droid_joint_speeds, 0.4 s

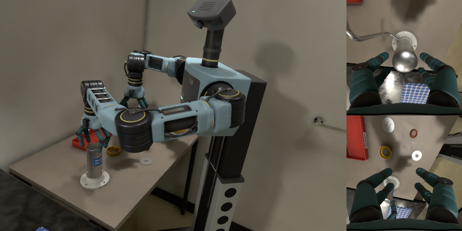R joints 86 53 -79 139 94 -97 -72, 311 -140 246, 0 0 -100, -92 38 0, 47, tips 19 -32 131, 19 31 131, -19 31 131, -19 -31 131. L joints 79 13 -84 85 -101 93 -143, 469 -6 173, 0 0 -100, -84 55 0, 62, tips 19 39 131, 19 -39 131, -19 -39 131, -19 39 131. Torso joints 807. Base. Camera 392 790 664, -25 -88 -40, -97 22 12

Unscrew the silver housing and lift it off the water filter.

[0.00, 0.00, 0.00, 0.00, 0.00, 0.00, 0.00, 0.58, 0.000, 0.000, 0.000, 0.000, 0.000, 0.000, 0.000, 0.000, 0.000, 0.000, 0.000, 0.000, -0.05, -0.01, -0.08, -0.02, -0.04, -0.09, -0.35, 0.44, 0.000, 0.000, 0.000, 0.000, 0.000, 0.000, 0.000, 0.000, 0.000, 0.000, 0.000, 0.000, 0.000, 0.000, 0.000, 0.000]
